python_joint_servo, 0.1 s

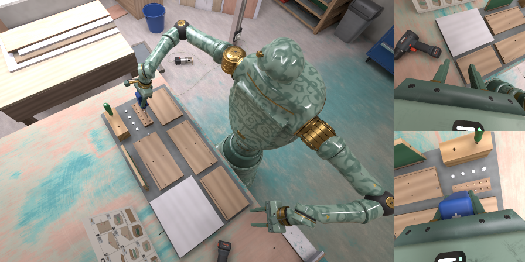R joints 95 83 -97 107 99 -77 53, 466 -466 214, 35 -3 -94, -8 -100 0, 42. L joints -31 81 32 131 101 -60 10, 406 324 246, 49 -41 -77, -64 -77 1, 45. Torso joints 370. Base. Camera 665 216 1183, -30 -33 -89, -78 62 4
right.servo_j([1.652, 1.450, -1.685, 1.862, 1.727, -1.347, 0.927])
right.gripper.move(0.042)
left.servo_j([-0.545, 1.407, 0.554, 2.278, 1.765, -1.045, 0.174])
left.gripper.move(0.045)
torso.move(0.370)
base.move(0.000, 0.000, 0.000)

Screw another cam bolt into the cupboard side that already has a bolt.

right.servo_j([1.648, 1.449, -1.688, 1.860, 1.725, -1.343, 0.926])
right.gripper.move(0.032)
left.servo_j([-0.545, 1.410, 0.553, 2.278, 1.765, -1.044, 0.175])
